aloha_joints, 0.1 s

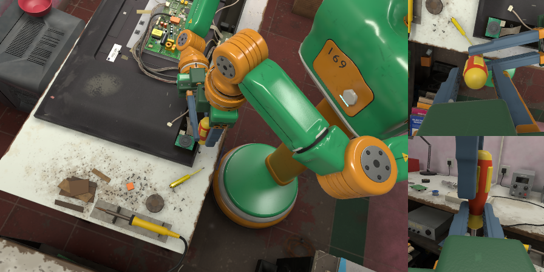R joints 44 63 -82 100 14 39 42, 377 -50 196, 34 94 1, 94 -34 -1, 17. L joints 98 -3 -79 69 -87 101 -134, 371 -42 233, 2 -2 -100, -45 -89 1, 42. Torso joints 803. Camera 546 141 771, -27 -30 -92, -88 45 11
[1.719, -0.057, -1.382, 1.203, -1.516, 1.761, -2.335, 0.52, 0.774, 1.097, -1.425, 1.748, 0.248, 0.675, 0.724, 0.22, 0.803]

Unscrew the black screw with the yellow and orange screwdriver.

[1.682, 0.135, -1.383, 1.681, -1.568, 1.689, -2.047, 0.49, 0.773, 1.097, -1.424, 1.751, 0.249, 0.672, 0.722, 0.00, 0.803]
